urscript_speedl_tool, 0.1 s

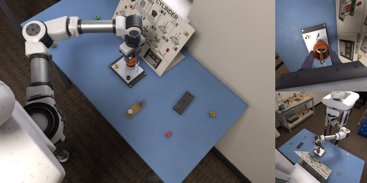R 41 906 559, 1 100 0, 72 -1 69, 47. Base. Camera 1021, 7 92 39, 100 -8 0

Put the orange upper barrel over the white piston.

speedl(in_tool([0.000, 0.007, 0.052, 0.00, 0.00, 0.00]), a=5)
rq_move(160)
set_base([0.000, 0.000, 0.00])
